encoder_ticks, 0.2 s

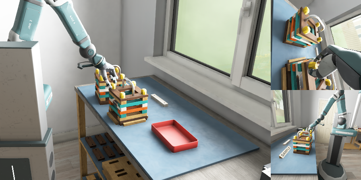R joints 59 12 140 -15 -35, 280 -378 177, -20 -33 -92, 85 -53 0, 15, tips 15 25 124, 16 67 125, 6 43 72. Torso joints 663. Base. Camera -1079 -396 714, 92 -7 -38, -6 -100 3
2717,2184,3642,1879,1652,15,15,25,124,16,67,125,6,43,72,663,0,0,2048

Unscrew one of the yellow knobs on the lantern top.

2729,2185,3622,1929,1778,15,15,27,124,16,67,124,6,43,73,663,0,0,2048
